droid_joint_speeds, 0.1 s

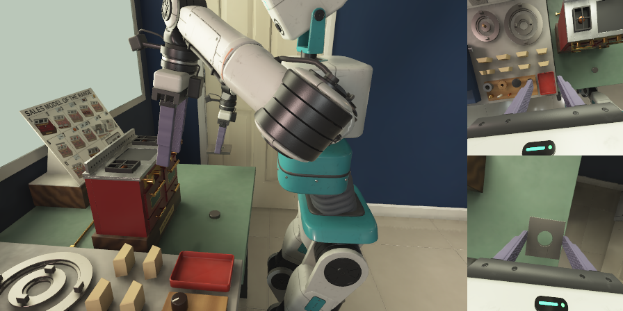R joints 97 83 -107 130 75 -73 46, 375 -341 127, 20 1 -98, 4 -100 -1, 90. L joints 134 73 -99 121 -70 104 50, 364 320 364, 20 0 -98, 0 -100 0, 63. Torso joints 362. Base. Camera 169 871 592, 11 -92 -38, -99 -12 -1

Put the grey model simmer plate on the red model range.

[0.36, -0.55, 0.45, -0.03, 0.53, -0.66, 0.50, 0.37, 0.00, 0.01, 0.00, 0.00, 0.00, 0.00, 0.00, 0.51, 0.001, 0.000, 0.000, 0.00]
